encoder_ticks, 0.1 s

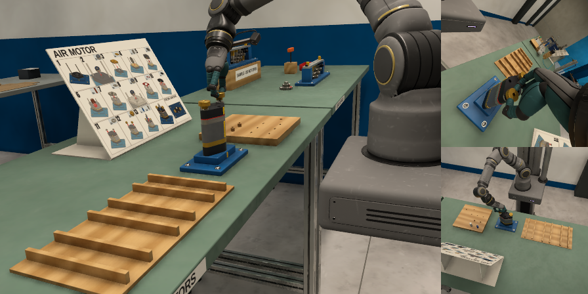R joints 56 38 47 87 9 78 -112, 455 -65 137, 2 2 -100, -11 99 1, 11, tips 15 22 91, 15 54 92, 6 37 53. Torso joints 563. Base. Camera 50 783 306, 41 -86 -29, -91 -42 -5
2690,2475,2587,3039,2155,2935,771,11,15,22,91,15,54,92,6,37,53,563,0,0,2048

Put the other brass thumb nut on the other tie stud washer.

2801,2308,2590,3251,2346,2673,936,0,14,28,89,16,43,87,6,37,53,563,0,0,2048
